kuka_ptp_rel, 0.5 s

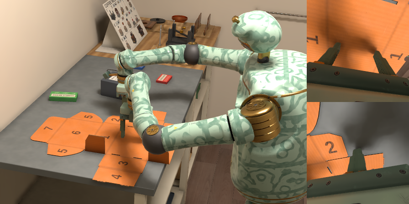R joints 94 29 -85 69 120 -110 74, 612 -207 886, -2 -1 -100, 3 -100 1, 0. L joints 80 8 -68 84 115 -133 27, 514 5 887, 0 0 -100, -100 0 0, 84. Torso joints 255. Base. Camera 147 1577 1781, 17 -89 -42, -97 -22 5

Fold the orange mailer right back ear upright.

R: PTP_REL {A1 -1.72, A2 -0.84, A3 -0.02, A4 -2.30, A5 -2.04, A6 1.81, A7 -1.23}
R: GRIP(0.3)
L: PTP_REL {A1 -2.58, A2 -0.41, A3 0.57, A4 -1.17, A5 -3.75, A6 1.41, A7 -2.65}
